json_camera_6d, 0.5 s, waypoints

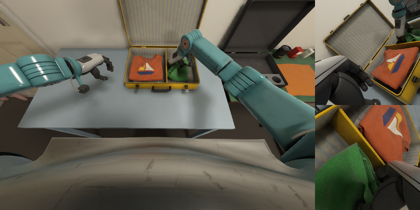R 133 -246 672, 43 13 89, -89 -8 44, 25, tips 15 28 124, 21 68 125, 4 68 125. L -225 -143 475, 10 17 98, -39 91 -12, 28, tips 15 -25 124, 21 -68 125, 4 -69 125. Base. Head 1 66. Camera 554, 0 -41 -91
{"right": {"position": [0.133, -0.246, 0.672], "rotation": [-0.130, 0.988, -0.081, -0.894, -0.082, 0.440], "gripper": 0.025, "thumb": [0.015, 0.028, 0.124], "index": [0.021, 0.068, 0.125], "middle": [0.004, 0.068, 0.125]}, "left": {"position": [-0.225, -0.143, 0.475], "rotation": [0.917, 0.366, -0.160, -0.387, 0.914, -0.123], "gripper": 0.028, "thumb": [0.015, -0.025, 0.124], "index": [0.021, -0.068, 0.125], "middle": [0.004, -0.069, 0.125]}, "base": [0.000, 0.000, 0.000], "head": [0.009, 1.153]}

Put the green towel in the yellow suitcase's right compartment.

{"right": {"position": [0.132, -0.247, 0.671], "rotation": [-0.130, 0.988, -0.081, -0.894, -0.082, 0.440], "gripper": 0.017, "thumb": [0.016, 0.032, 0.123], "index": [0.021, 0.066, 0.124], "middle": [0.004, 0.065, 0.124]}, "left": {"position": [-0.224, -0.144, 0.475], "rotation": [0.917, 0.366, -0.160, -0.387, 0.914, -0.123], "gripper": 0.028, "thumb": [0.015, -0.025, 0.124], "index": [0.021, -0.068, 0.125], "middle": [0.004, -0.069, 0.125]}, "base": [0.000, -0.001, 0.000], "head": [0.009, 1.153]}
